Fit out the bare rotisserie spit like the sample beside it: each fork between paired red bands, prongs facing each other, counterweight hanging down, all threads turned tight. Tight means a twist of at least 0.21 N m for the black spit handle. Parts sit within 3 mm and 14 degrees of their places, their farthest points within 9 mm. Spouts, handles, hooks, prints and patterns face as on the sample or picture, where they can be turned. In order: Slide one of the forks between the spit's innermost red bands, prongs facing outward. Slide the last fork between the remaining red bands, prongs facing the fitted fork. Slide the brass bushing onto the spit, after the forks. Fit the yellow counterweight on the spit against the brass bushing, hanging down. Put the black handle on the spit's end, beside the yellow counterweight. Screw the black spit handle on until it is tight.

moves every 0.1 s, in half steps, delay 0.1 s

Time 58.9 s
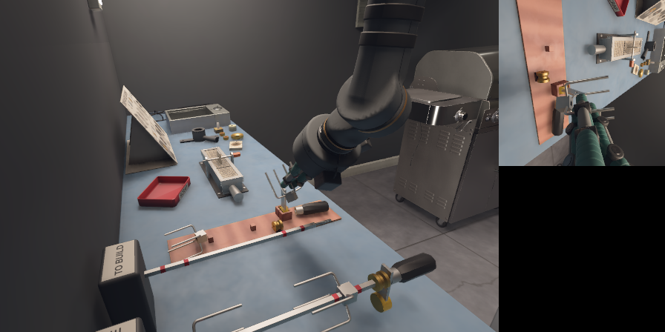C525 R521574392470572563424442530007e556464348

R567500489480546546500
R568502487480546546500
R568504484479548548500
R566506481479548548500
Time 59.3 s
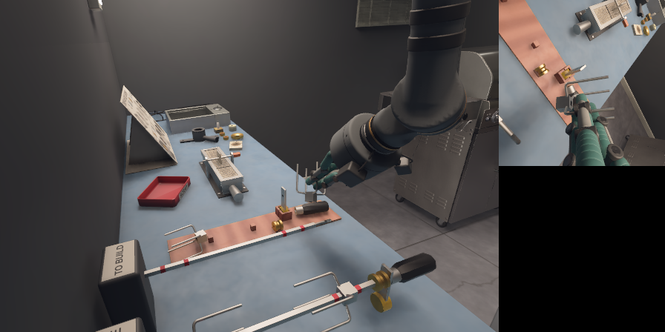C525 R535574389466570563463429560007e560463344

R562508478479546548500e559516459
R560510475477546549500
R563516468474548551500
R556518461474546548500
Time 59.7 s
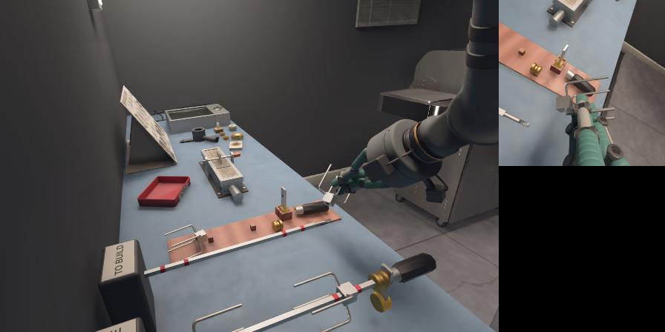C525 R548576385463568563510435576007e569467334

R539524453475542543500
R528526451476538540500
R515522457479532533500
R500514467485524524500
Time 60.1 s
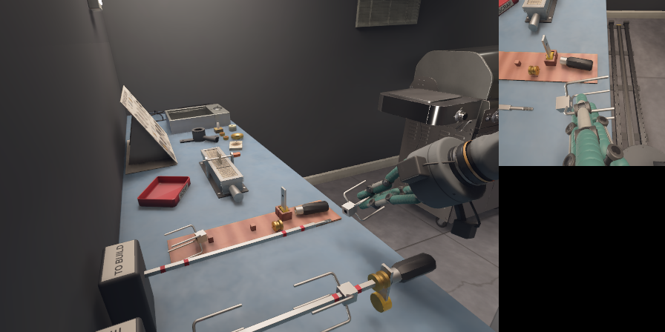C525 R558580376459566563553461575007e581474320

R484508475492512513500
R476504485
R484502494
R494500499
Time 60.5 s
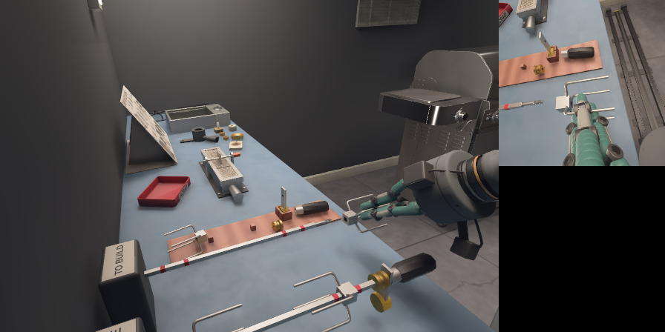C525 R556582370459566563565473571007e582475318

hold
hold
hold
R496500501501500502500
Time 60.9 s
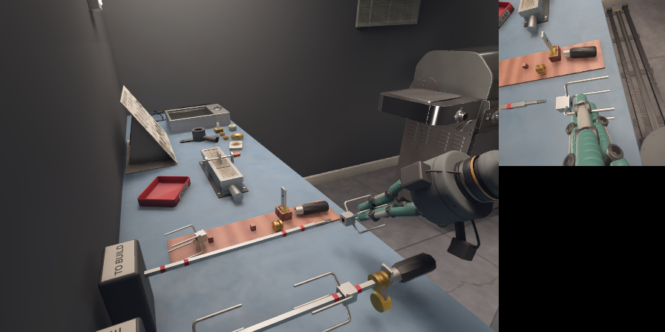C525 R555582370459566562564473572007e581475318

R491500501504500502500
R488500500504498502500e502508503
R488500500504498502500
R489500502502498503500
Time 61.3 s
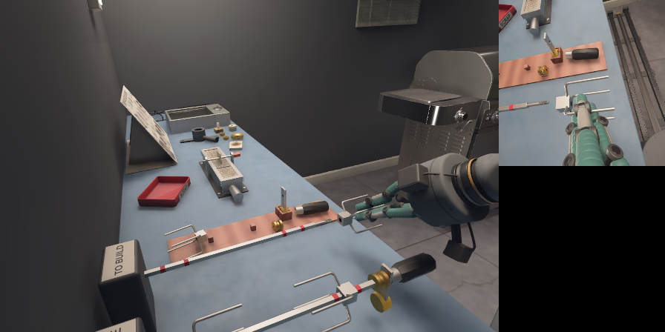C525 R554583370458565564564472571007e581477318

R488500500502498503500
R488500500504498502500
R488500500504498502500
R490502499504500502500
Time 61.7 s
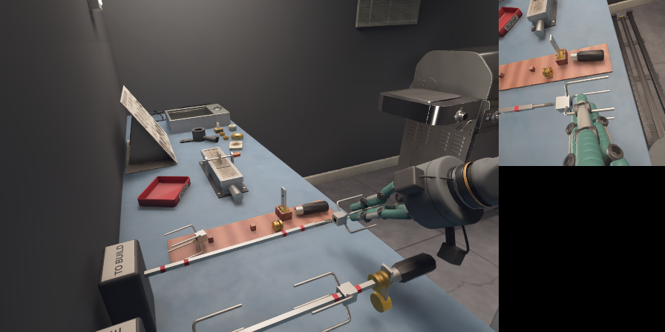C525 R551583370456562565564472571007e580478318

R490500499504500502500
R489500498
R489500498
R491500497
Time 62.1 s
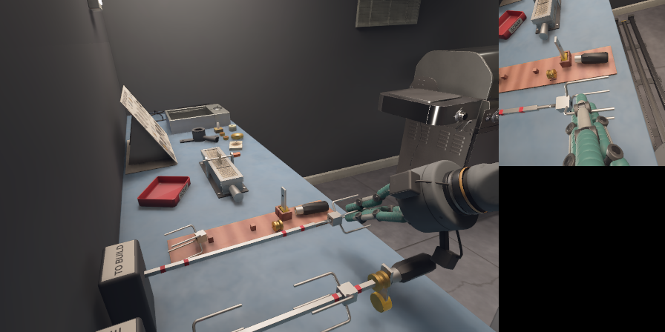C525 R549583370455560566564471571007e579480317

R491500497
R489500495
R489500495
R491498497
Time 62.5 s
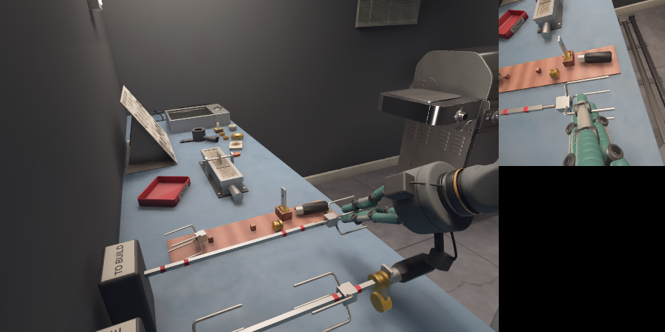C525 R547583369455560566564471571007e577480318

R491498497
R489500495
R488500496
R489500498
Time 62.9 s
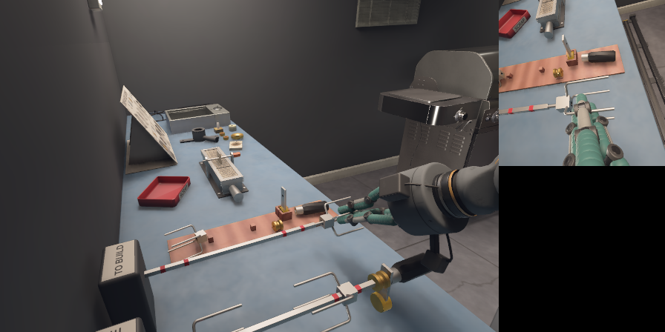C525 R544583368455560566564471571007e576480318

R491500497
R491500497
R491500497
R489500495
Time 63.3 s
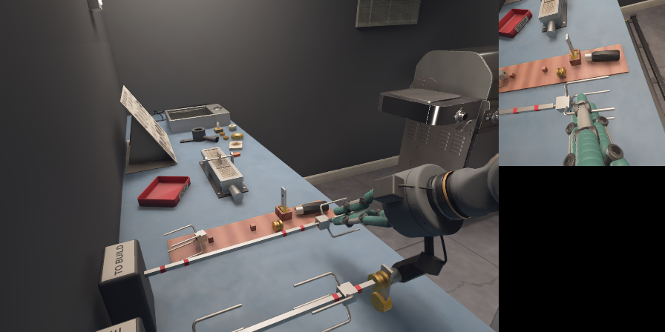C525 R542583368455560566564471571007e575480319

R489500495
R489500495
R491500497
R488500496
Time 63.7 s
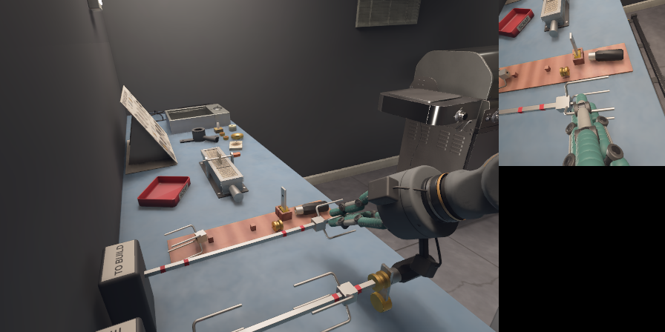C525 R540583367455560566564471571007e574480319

R489500498
Re508498516
hold
hold
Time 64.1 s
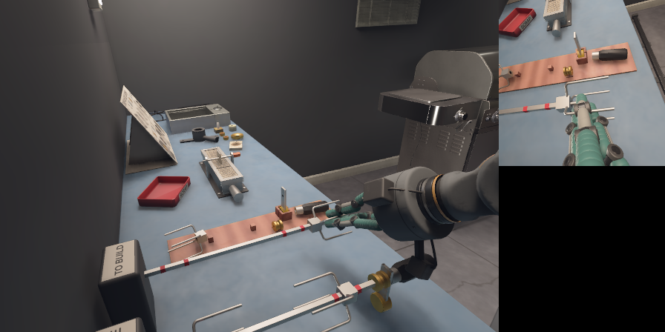C525 R538583366455560566564471571007e573480320

hold
R489500498497500499500
R478498493494500499500
R469498489493500497500
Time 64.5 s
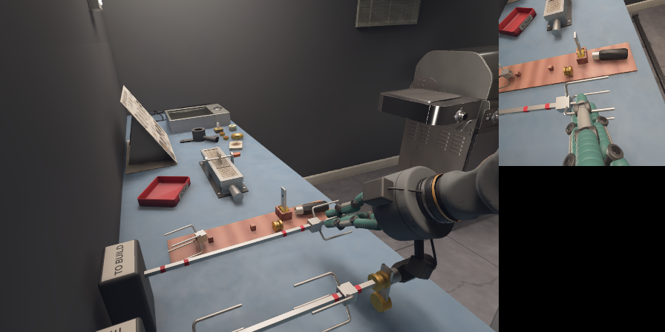C525 R537583366455561565564471571007e573480321

R461498488493500497500
R454500485
R447500482
R437500477
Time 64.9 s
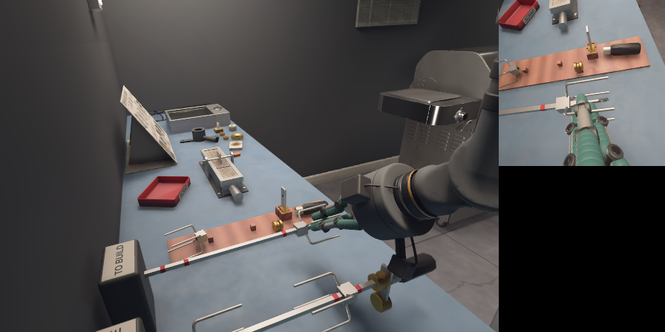C525 R529582363456564563564473572007e569477325

R428500473
R422500472498498501500
R422500472
R422500472
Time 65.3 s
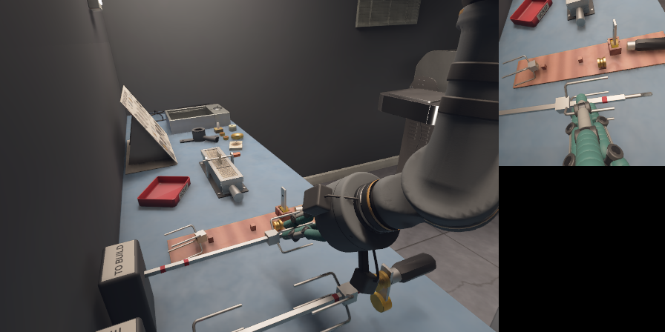C525 R514582358456564563564473572007e563480325

R421500471
R418502470
R421502471
R421500471
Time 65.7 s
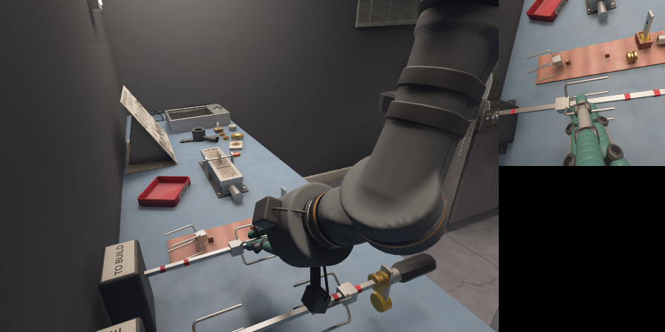C525 R497582351456565563564473572007e556486323

R422500472
R429502475
R441502479
R457502485
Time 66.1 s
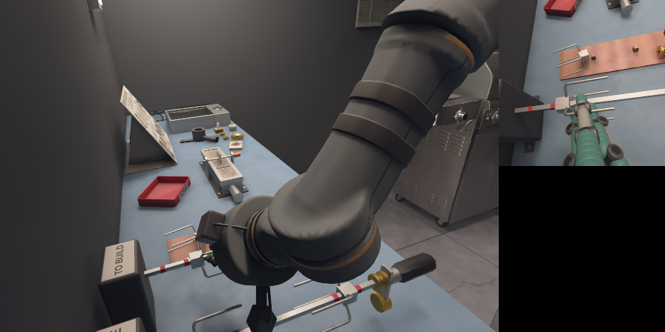C525 R481582345457565563564473572007e551495320

R469500489
R482500495
hold
hold
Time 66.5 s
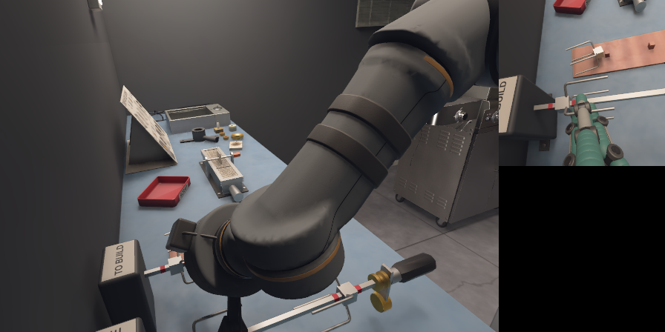C525 R474582343456564562564473572007e549500318

R498500501500500500500
hold
hold
R497502499499502503500
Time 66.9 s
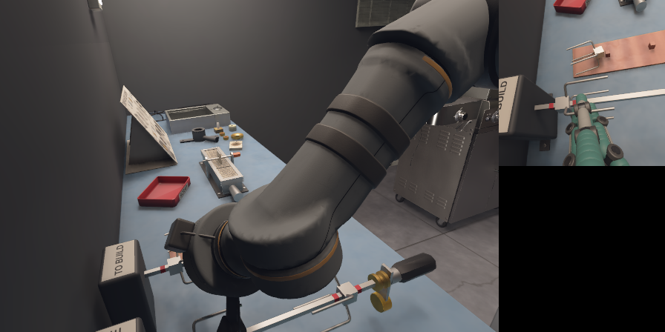C525 R474582343456565562564473572007e549500318

R493502497499502506500
R491502497497502507500
R491502497496502505500
hold
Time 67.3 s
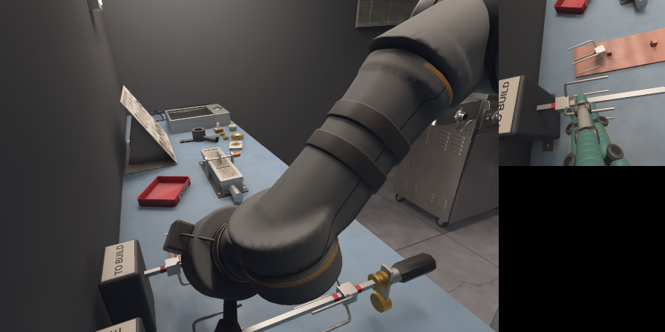C525 R473582342455564562565476572007e549502318

hold
hold
R494502499499500503500
R493502500
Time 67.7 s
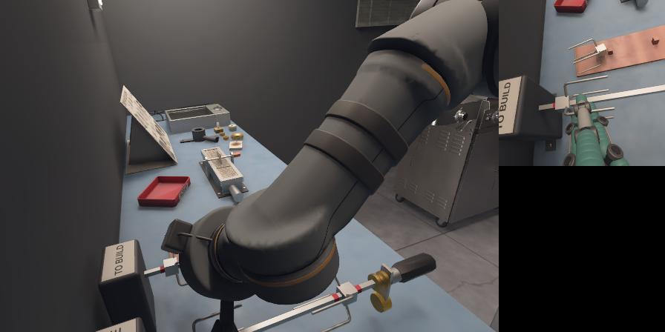C525 R472582342455564562566477572007e549502318

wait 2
R498500501
hold
R498500501500500500528
hold
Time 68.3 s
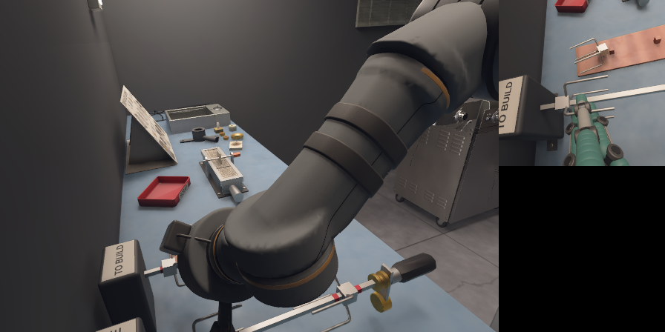C525 R471583342454564562566478572007e549503318

hold
hold
hold
hold
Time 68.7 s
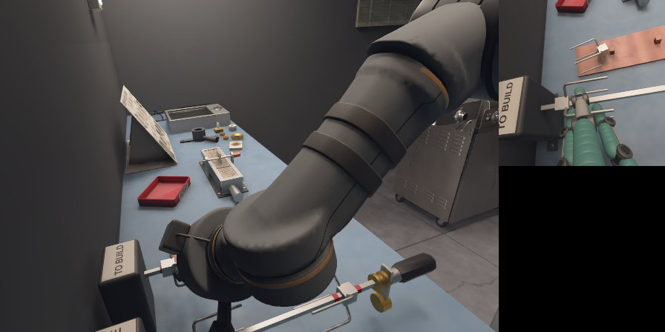C525 R471582342454564562566478572032e549503318

hold
hold
R500500500500500500464
hold
hold
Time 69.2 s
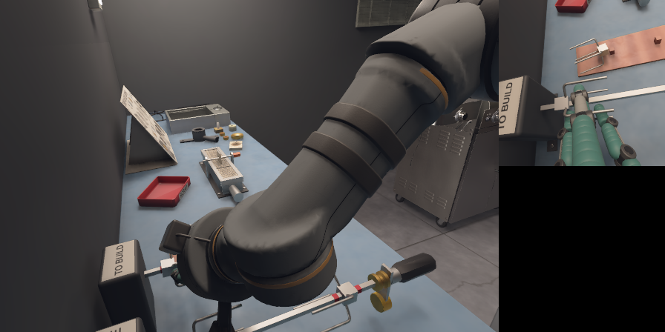C525 R471583342454564562566478572034e549503318

hold
R497500499
hold
hold
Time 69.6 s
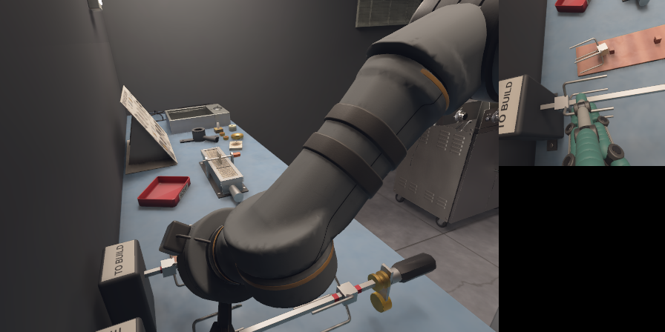C525 R471583341454564562566478572009e549503318

hold
hold
hold
hold
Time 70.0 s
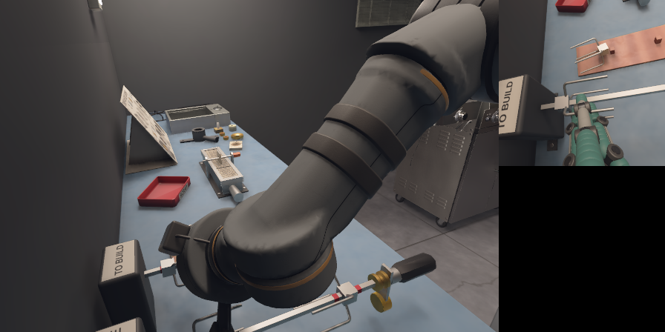C525 R471583341454564562566478572007e549503318

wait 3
R505500504
R512500507
R514500507499500503500
R514500507
hold
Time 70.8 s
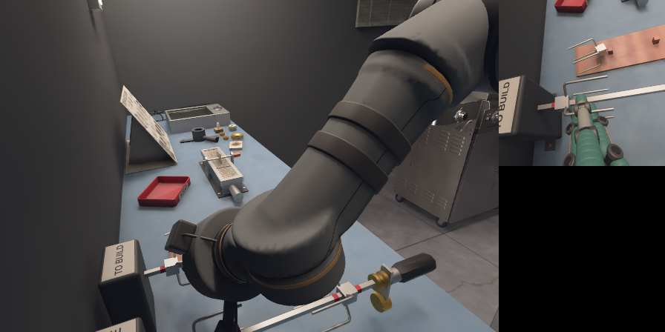C525 R473583342454563562566478572007e549501318

hold
hold
R502500503500502500528
hold
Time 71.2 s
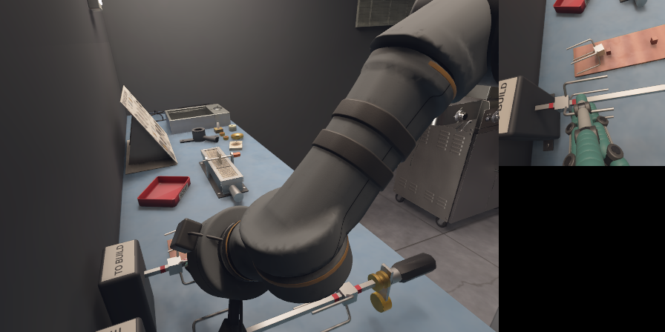C525 R474583342453563562566478572007e549500319

hold
hold
hold
hold
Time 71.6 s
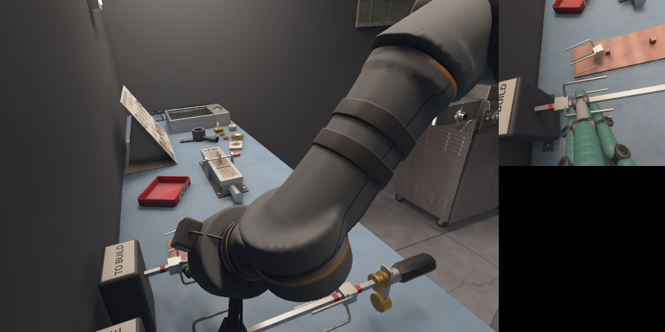C525 R474583343454564562566478572028e549500319

R499500498
hold
hold
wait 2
R508494495
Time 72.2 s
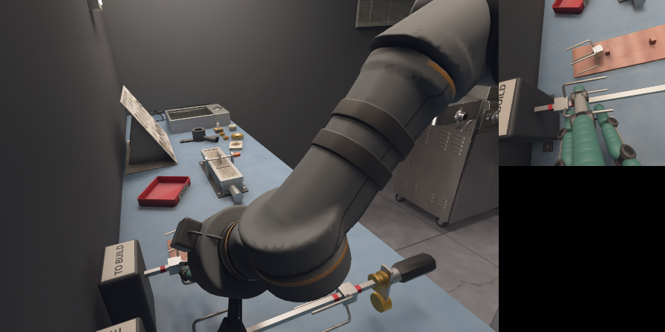C525 R474583343454563562567478571035e549500319

R517484489
R531472485497500502500
R537460488491498501500
R527448511477498505500
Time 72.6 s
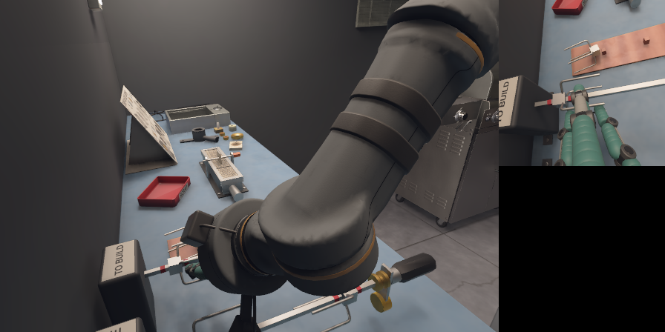C525 R479579340453564561566480572035e551495318

R512440540461498509500
R503438563446496512500
R498442570439496513500
R497462576437496513500
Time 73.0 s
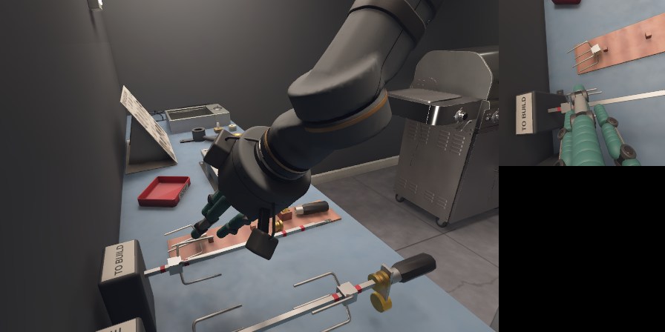C525 R481566349446575537564509576035e558473336

R495488573439494513500
R494516571442494514500
R498536570446494512500
R502552568447494511500
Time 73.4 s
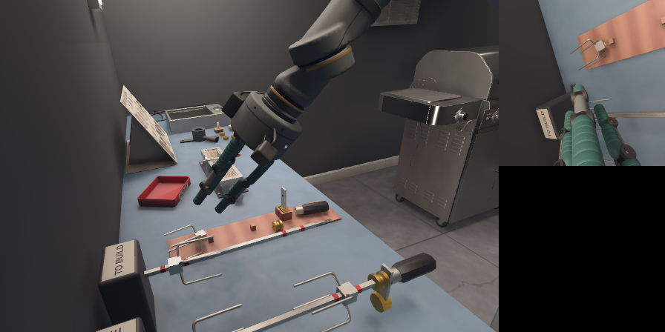C525 R480565364437578502559546567035e568467368

R499566568447494511500
R500570565449494514500e516610612
R497568564454494514500
R493558559460496512500
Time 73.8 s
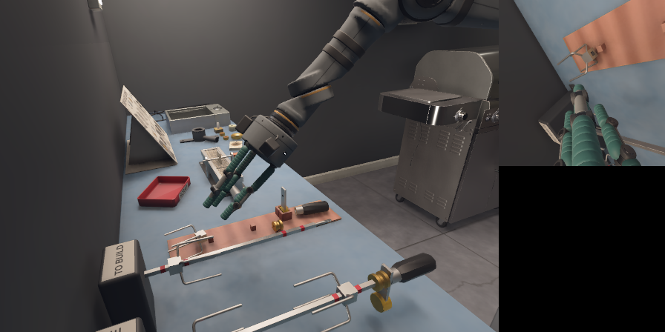C525 R480579378432568472552571547035e574487393

R497548547466498510500
R499536534475498509500
R501524523484498505500
R499514513491500504500
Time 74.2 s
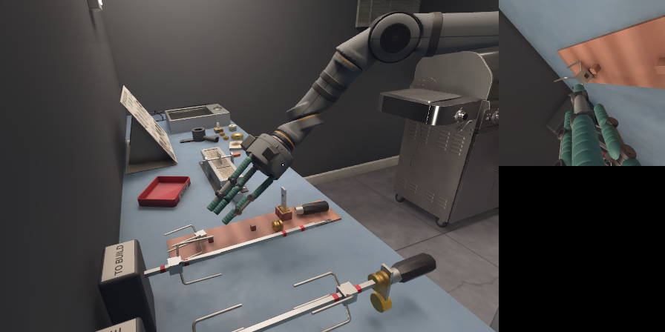C525 R480588387429556457547583531035e572504408

R499506506
hold
hold
R498500501
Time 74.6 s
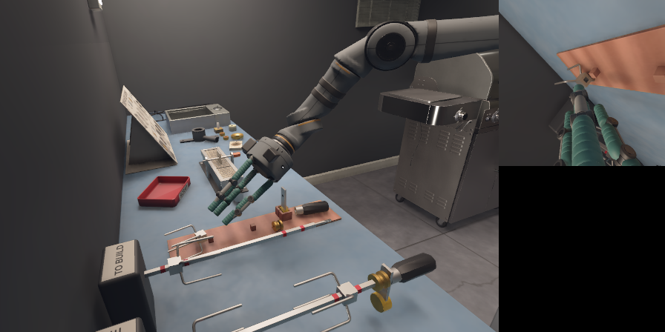C525 R480589388428554455546584529035e572508410

R492506498
R482512495
R472520490502500499500
R463524488
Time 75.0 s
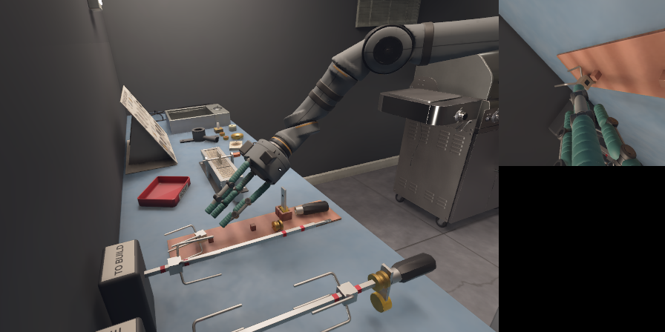C525 R477591388429554455546584529035e571509410

R465526487
R469522489500500500500
R476518489
R482514490500500500464
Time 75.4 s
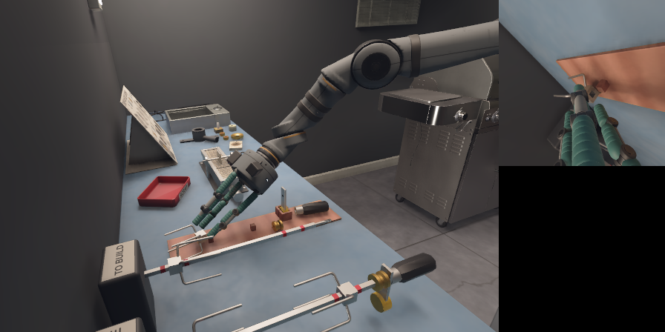C525 R470596385429555455546584529035e565516406

R490510492
R493506497
R497502499
hold
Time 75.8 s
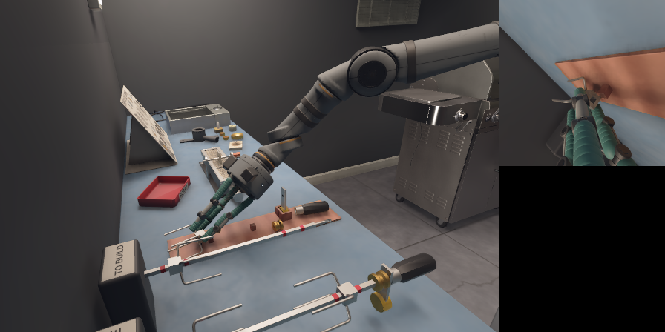C525 R468598384429555455546584529024e563519405

hold
hold
hold
hold
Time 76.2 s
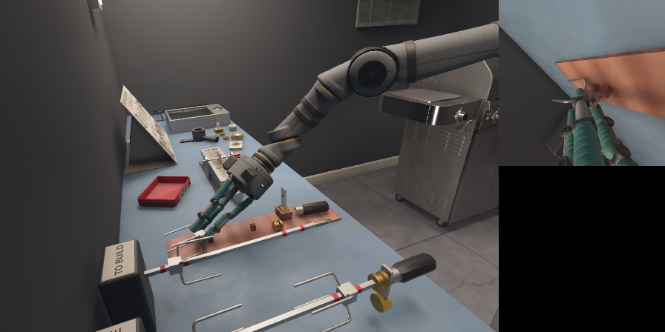C525 R468598384429555455546584529023e563519405

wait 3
R500488500
R503476501e509482503
R510460501500502500500
R523450502500504500500
